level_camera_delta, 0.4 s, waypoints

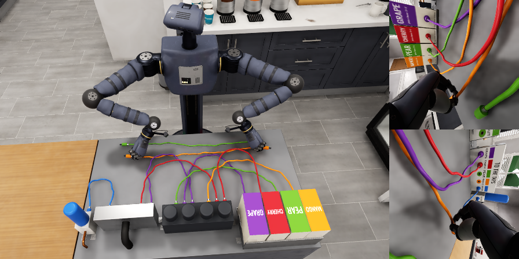R -352 1153 732, -71 70 8, 3 14 -99, 0, tips 15 47 122, 15 64 127, 7 45 63, -10 42 56, -22 42 51. L 344 1153 776, 70 70 15, -7 -14 99, 0, tips 10 -41 123, 18 -57 125, 6 -45 63, -10 -43 56, -22 -41 51. Base. Camera 2052, -1 79 62, 100 2 0

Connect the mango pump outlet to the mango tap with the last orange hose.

R499477507523498501500t507537474i512445465m500500500r500500500l500500500 L500477508524502501500t510462477i507540474m500500501r500500500l500500500 B500500500
